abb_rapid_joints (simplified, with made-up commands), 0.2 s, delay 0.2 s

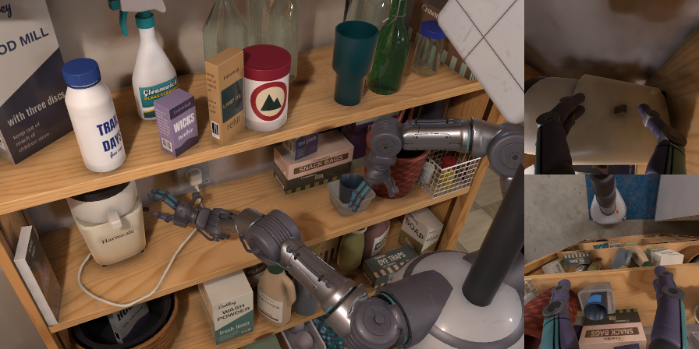R joints 155 -2 52 84 -18 -79 -37, 275 18 184, 0 0 -100, 0 100 0, 83, tips 0 -50 96, 8 49 97, -8 49 97. L joints 108 21 1 57 35 53 -33, 536 449 97, 67 74 5, 4 4 -100, 55, tips 0 34 96, 8 -32 96, -8 -33 97. Torso joints 506. Camera -321 538 927, 69 -30 -67, -39 -92 0
T_ROB_R: MoveAbsJ [155.5,-2.1,52.0,84.4,-18.2,-78.8,-36.7], v10, fine, tool0;
T_ROB_R: g_MoveTo 83.2;
T_ROB_R: Set_thumb [0.0,-49.8,96.1];
T_ROB_R: Set_index [7.6,49.0,96.9];
T_ROB_R: Set_middle [-7.6,49.0,96.9];
T_ROB_L: MoveAbsJ [108.2,21.4,0.7,57.1,35.0,52.9,-32.5], v10, fine, tool0;
T_ROB_L: g_MoveTo 55.2;
T_ROB_L: Set_thumb [0.0,33.9,96.0];
T_ROB_L: Set_index [7.6,-32.4,96.5];
T_ROB_L: Set_middle [-7.6,-33.0,96.9];
Set_torso [505.8];

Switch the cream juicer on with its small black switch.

T_ROB_L: MoveAbsJ [108.7,23.1,0.0,54.2,34.5,49.4,-33.5], v60, fine, tool0;
T_ROB_L: g_MoveTo 55.8;
T_ROB_L: Set_thumb [0.0,34.2,95.7];
T_ROB_L: Set_index [7.6,-32.7,96.5];
T_ROB_L: Set_middle [-7.6,-33.3,96.9];
